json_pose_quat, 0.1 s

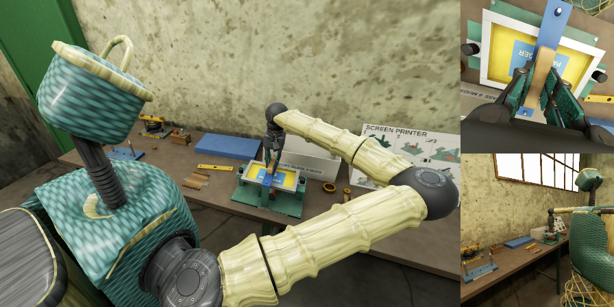R 647 -59 180, -2 -1 -100, -31 95 0, 21. Base. Camera -30 -415 762, 61 54 -57, 64 -77 -4
{"arm": {"position": [0.647, -0.059, 0.180], "rotation": [0.009, 0.156, -0.988, 0.003], "gripper": 0.021}, "base": [0.000, 0.000, 0.000]}

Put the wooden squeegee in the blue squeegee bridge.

{"arm": {"position": [0.647, -0.059, 0.172], "rotation": [0.005, 0.156, -0.988, 0.004], "gripper": 0.000}}
